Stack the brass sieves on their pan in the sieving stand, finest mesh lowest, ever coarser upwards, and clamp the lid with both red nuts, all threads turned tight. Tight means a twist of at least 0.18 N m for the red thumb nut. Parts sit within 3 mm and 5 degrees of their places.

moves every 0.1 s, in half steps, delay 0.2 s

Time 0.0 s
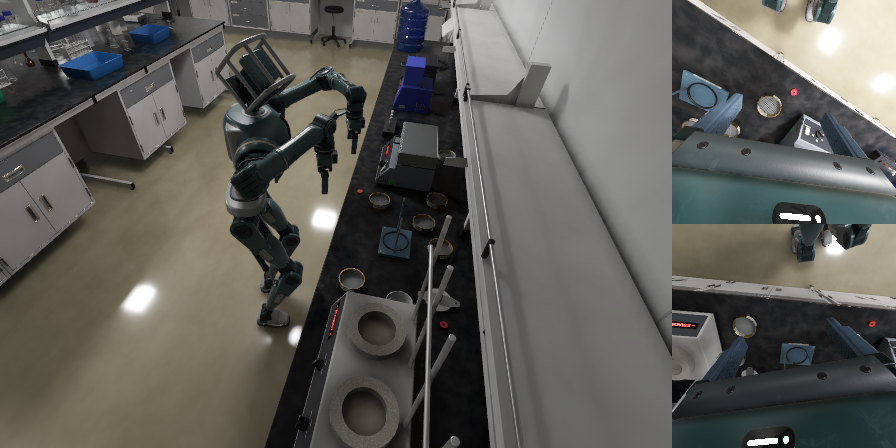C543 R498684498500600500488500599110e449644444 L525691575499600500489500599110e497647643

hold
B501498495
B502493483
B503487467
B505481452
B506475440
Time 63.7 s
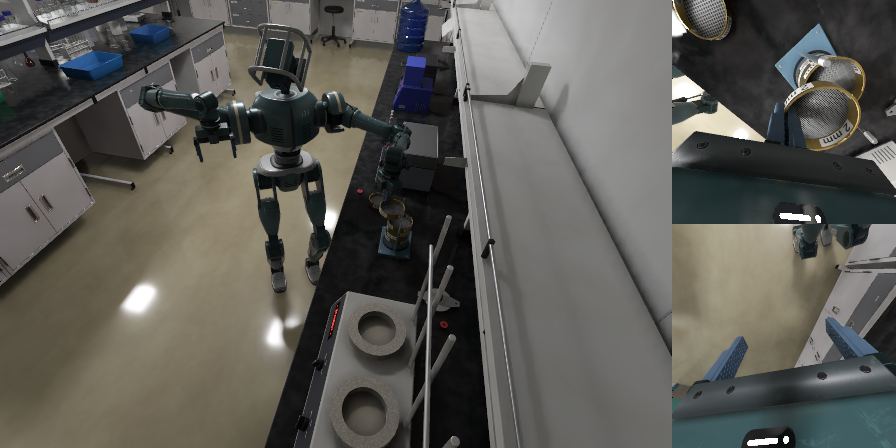C543 R397684530500600500595500532110e334644568 L564722518500600501540501408002e577685590

hold
L503500500
hold
hold
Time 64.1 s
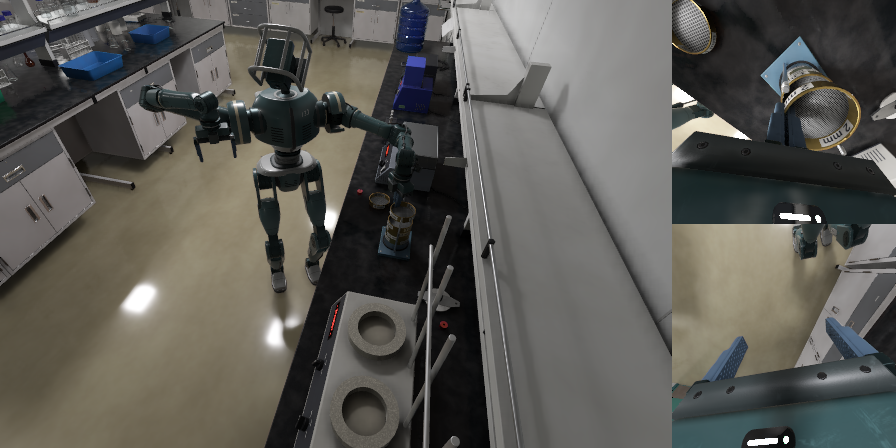C543 R397684530500600500595500532110e334644568 L571723517500600500539500408002e577685589

L499518502
L498534503
L499536504
L500528503
L500522500
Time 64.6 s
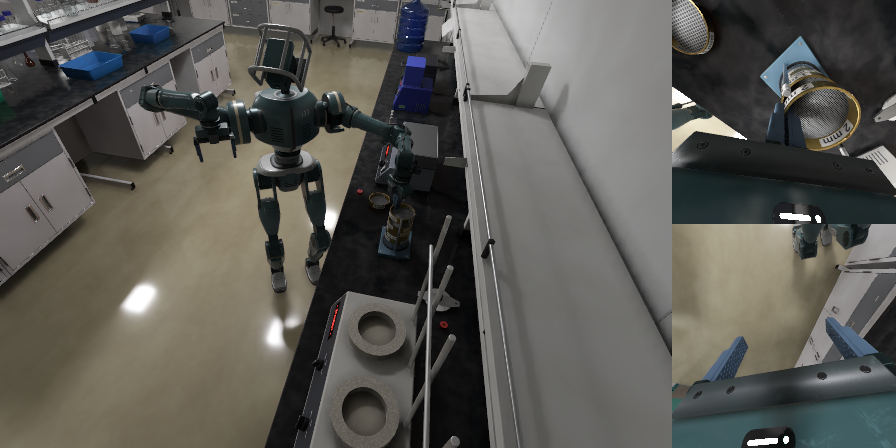C543 R397684530500600500595500532110e334644568 L571727517500600500539500408002e578687590

L500518500
L500512500
hold
hold
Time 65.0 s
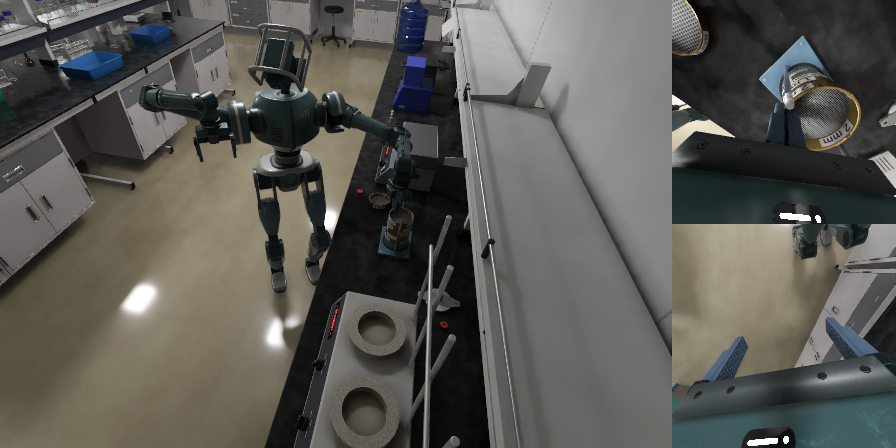C543 R397684530500600500595500532110e334644568 L571731517500600500539500408002e578688591

L500506500502500501522
hold
hold
hold
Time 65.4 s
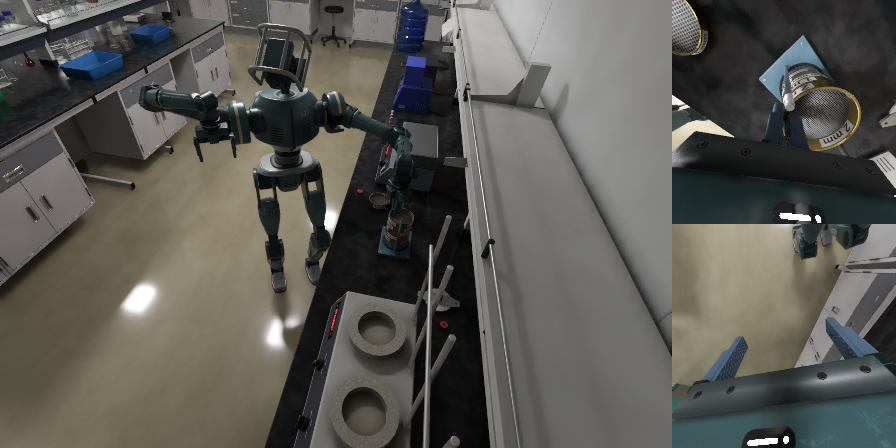C543 R397684530500600500595500532110e334644568 L571732517500600500539500408015e578689591

L500494500
L500474500
L497452505e505472503
L484444530498498499500e514476522
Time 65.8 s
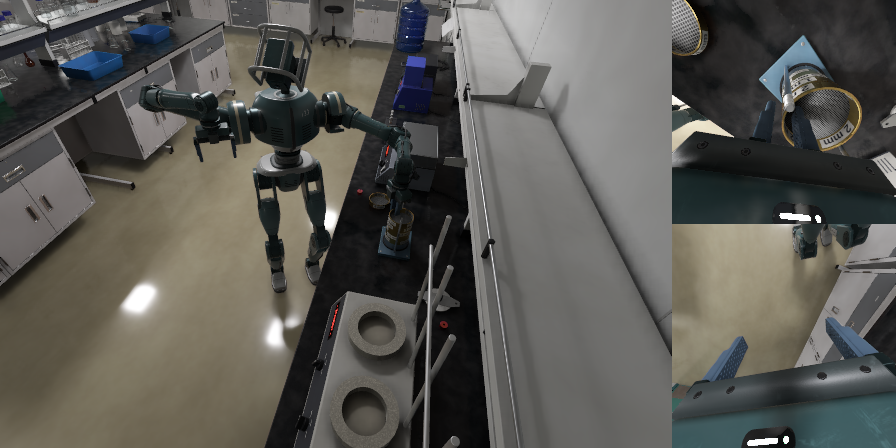C543 R397684530500600500595500532110e334644568 L571730517500600500539500408024e578688591

L473454559500494500500e522488542
L476492579500492500500e529500567
L490534584500492500500e527512576
L506564578502492501500
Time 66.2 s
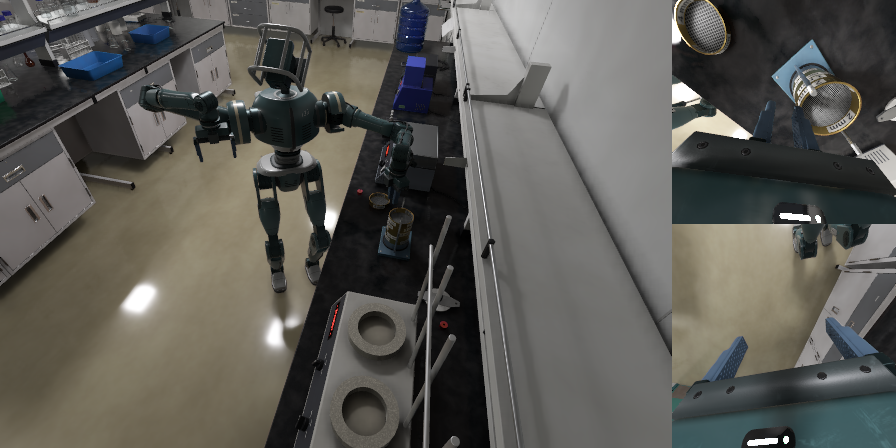C543 R397684530500600500595500532110e334644568 L566722527501600499542499409024e582685599

L518576569502492501500
L519582567502492501500
L516580568500492500500
L512578572500490500500
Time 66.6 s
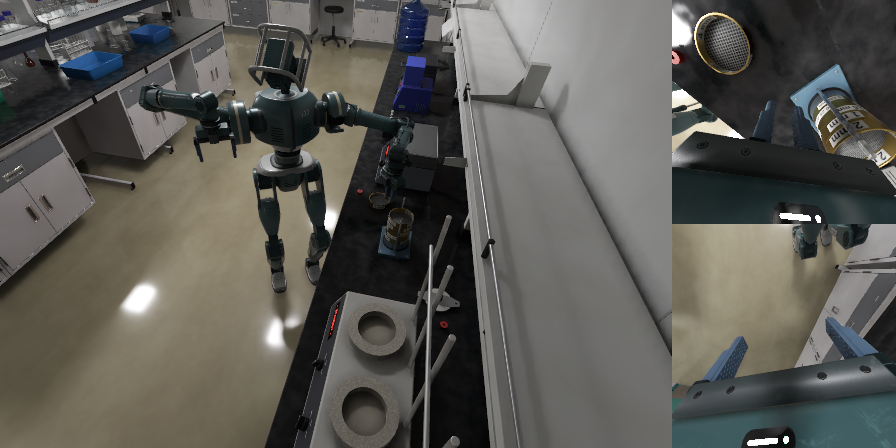C543 R397684530500600500595500532110e334644568 L569737543500600500548500412024e586688616

L508572572500490500500
L503562566502492501500
L501550557502494501500
L500530534
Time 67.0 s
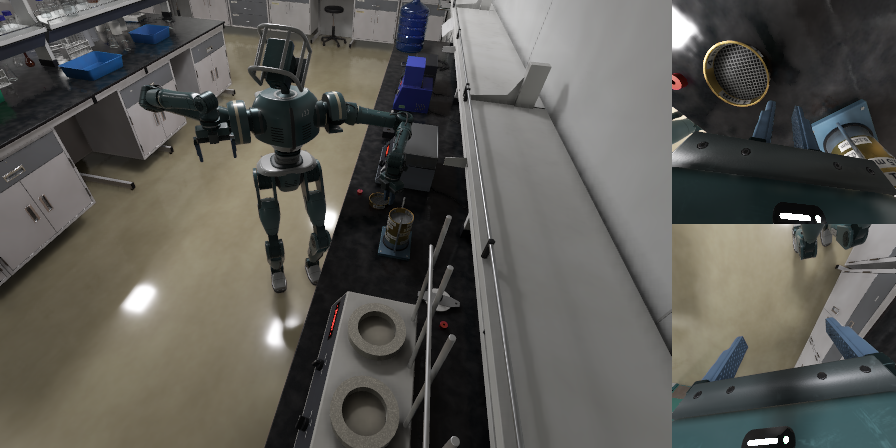C543 R397684530500600500595500532110e334644568 L570752558500600500554500416024e586688630

hold
hold
hold
L500514500
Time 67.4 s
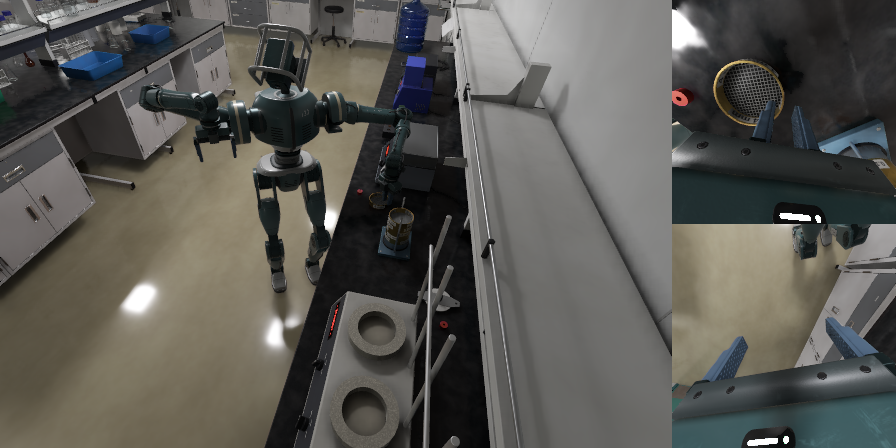C543 R397684530500600500595500532110e334644568 L570756562500600501555500416024e586687634

L498532499
L498540499
L498536499
L500522500
